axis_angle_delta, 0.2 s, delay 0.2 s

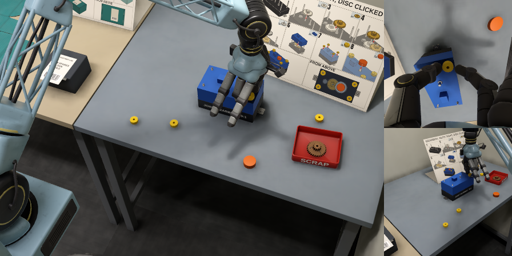R 681 -381 119, 0 0 -100, -96 27 0, 27, tips 0 -25 176, 30 128 154, 0 25 176, -30 127 155. Base. Camera -259 -683 1291, 52 28 -80, 39 -92 -6

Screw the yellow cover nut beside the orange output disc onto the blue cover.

position: 0.0 -0.2 -0.1; rotation: 0.00 0.00 1.00 44.6; gripper: 3.2; thumb: 0.0 -0.5 0.0; index: 0.0 -0.2 0.2; middle: 0.0 0.0 0.1; ring: 0.0 -0.1 0.1
base: 0.0 0.0 0.0
